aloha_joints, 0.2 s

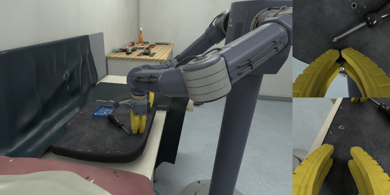R joints 36 30 -53 101 -121 71 -65, 522 3 95, 1 77 -64, 100 1 3, 31. L joints 74 40 -98 102 -136 89 54, 560 210 84, 5 1 -100, 23 -97 0, 2. Camera 548 957 563, -3 -92 -39, -100 3 1
[1.285, 0.693, -1.708, 1.789, -2.367, 1.547, 0.935, 0.02, 0.627, 0.516, -0.926, 1.759, -2.110, 1.236, -1.139, 0.28]

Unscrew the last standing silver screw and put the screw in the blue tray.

[1.224, 0.696, -1.620, 1.790, -2.447, 1.663, 1.392, 0.00, 0.622, 0.513, -0.928, 1.747, -2.106, 1.235, -1.144, 0.27]
